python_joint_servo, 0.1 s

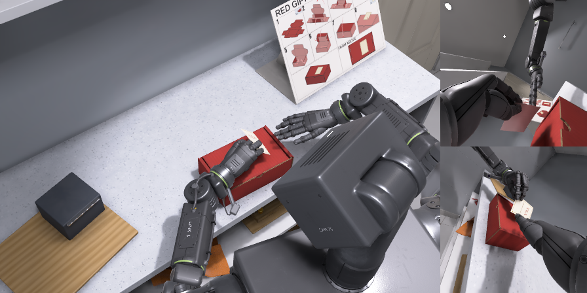R joints 43 40 -44 56 107 -67 -85, 569 -266 928, 7 21 -97, 28 93 23, 24, tips 46 87 62, 22 121 81, 4 126 89, -14 122 82, -33 103 71. L joints 21 1 -30 67 -59 38 53, 552 -114 987, 55 -70 -45, 2 54 -84, 0, tips 13 -33 104, 20 -41 105, 5 -42 105, -9 -36 47, -18 -35 43. Torso joints 855. Base. Camera -155 261 2021, 57 -22 -79, -35 -94 1
right.servo_j([0.750, 0.703, -0.768, 0.973, 1.861, -1.168, -1.475])
right.gripper.move(0.024)
right.move_thumb(0.046, 0.087, 0.062)
right.move_index(0.022, 0.121, 0.081)
right.move_middle(0.004, 0.126, 0.089)
right.move_ring(-0.014, 0.122, 0.082)
right.move_little(-0.033, 0.103, 0.071)
left.servo_j([0.375, 0.009, -0.532, 1.175, -1.034, 0.670, 0.932])
left.gripper.move(0.000)
left.move_thumb(0.013, -0.033, 0.104)
left.move_index(0.020, -0.041, 0.105)
left.move_middle(0.005, -0.042, 0.105)
left.move_ring(-0.009, -0.036, 0.047)
left.move_little(-0.018, -0.035, 0.043)
torso.move(0.855)
base.move(0.000, 0.000, 0.000)

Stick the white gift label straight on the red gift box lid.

right.servo_j([0.744, 0.705, -0.769, 0.987, 1.859, -1.160, -1.467])
right.move_index(0.022, 0.122, 0.080)
right.move_middle(0.004, 0.129, 0.085)
right.move_ring(-0.015, 0.121, 0.082)
right.move_little(-0.033, 0.103, 0.072)
left.servo_j([0.375, 0.002, -0.523, 1.154, -1.028, 0.683, 0.913])
left.move_thumb(0.014, -0.042, 0.100)
left.move_index(0.019, -0.036, 0.104)
left.move_middle(0.005, -0.038, 0.102)
left.move_ring(-0.009, -0.035, 0.047)
left.move_little(-0.018, -0.035, 0.042)
